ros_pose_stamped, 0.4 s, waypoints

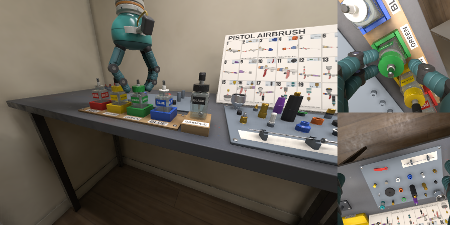R 352 -119 260, 0 0 -100, 0 100 0, 126, tips 0 -75 146, 12 74 147, -12 74 147. L 373 293 84, 0 0 -100, -94 35 0, 38, tips 0 28 146, 12 -27 146, -12 -27 146. Base. Head 34 20. Camera 169 52 121, 77 53 -35, 56 -83 0
right_pose: {position: {x: 0.3522, y: -0.1189, z: 0.2596}, orientation: {x: 0.000, y: -1.000, z: 0.000, w: 0.000}}
right_gripper: {position: 0.1261}
right_thumb: {thumb_x: 0.0000, thumb_y: -0.0749, thumb_z: 0.1456}
right_index: {index_x: 0.0115, index_y: 0.0736, index_z: 0.1467}
right_middle: {middle_x: -0.0115, middle_y: 0.0736, middle_z: 0.1467}
left_pose: {position: {x: 0.3729, y: 0.2927, z: 0.0837}, orientation: {x: 0.571, y: -0.821, z: -0.002, w: 0.001}}
left_gripper: {position: 0.0382}
left_thumb: {thumb_x: 0.0000, thumb_y: 0.0281, thumb_z: 0.1456}
left_index: {index_x: 0.0115, index_y: -0.0270, index_z: 0.1465}
left_middle: {middle_x: -0.0115, middle_y: -0.0274, middle_z: 0.1463}
base: {forward: 0.0000, left: 0.0000, turn_left: 0.000}
head: {pan: 0.599, tilt: 0.353}

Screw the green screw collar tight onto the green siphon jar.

right_pose: {position: {x: 0.3523, y: -0.1189, z: 0.2595}, orientation: {x: 0.000, y: -1.000, z: 0.000, w: 0.000}}
left_pose: {position: {x: 0.3744, y: 0.2907, z: 0.0837}, orientation: {x: 0.877, y: -0.481, z: -0.006, w: 0.001}}
left_gripper: {position: 0.0386}
left_thumb: {thumb_x: 0.0000, thumb_y: 0.0285, thumb_z: 0.1455}
left_index: {index_x: 0.0115, index_y: -0.0278, index_z: 0.1464}
left_middle: {middle_x: -0.0115, middle_y: -0.0265, middle_z: 0.1462}
base: {forward: 0.0001, left: 0.0001, turn_left: 0.000}
